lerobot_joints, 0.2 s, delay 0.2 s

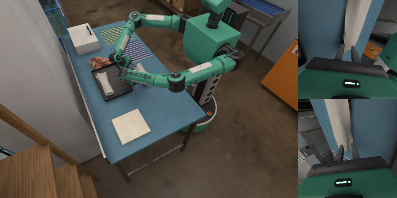R joints 95 35 -113 78 -54 104 -51, 547 -254 45, -68 0 -73, 73 0 -68, 24. L joints 87 -1 -103 55 131 -103 -35, 552 -68 45, -69 -1 -73, -73 1 69, 24. Torso joints 538. Base. Camera 909 715 967, -27 -53 -80, -88 47 -1
{"right_j1.pos": 95.1, "right_j2.pos": 35.4, "right_j3.pos": -113.5, "right_j4.pos": 78.4, "right_j5.pos": -54.3, "right_j6.pos": 104.2, "right_j7.pos": -50.5, "right_grip.pos": 22, "left_j1.pos": 87.3, "left_j2.pos": -1.1, "left_j3.pos": -102.8, "left_j4.pos": 54.8, "left_j5.pos": 131.0, "left_j6.pos": -102.7, "left_j7.pos": -34.8, "left_grip.pos": 22, "t1.pos": 537.7, "forward.pos": 0.0, "left.pos": 0.0, "turn_left.pos": 0.0}

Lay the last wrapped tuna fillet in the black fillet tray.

{"right_j1.pos": 95.3, "right_j2.pos": 35.3, "right_j3.pos": -113.2, "right_j4.pos": 78.2, "right_j5.pos": -55.2, "right_j6.pos": 103.4, "right_j7.pos": -50.8, "right_grip.pos": 27, "left_j1.pos": 87.6, "left_j2.pos": -1.1, "left_j3.pos": -102.9, "left_j4.pos": 54.7, "left_j5.pos": 129.9, "left_j6.pos": -101.9, "left_j7.pos": -35.1, "left_grip.pos": 28, "t1.pos": 537.8, "forward.pos": 0.0, "left.pos": 0.0, "turn_left.pos": 0.0}
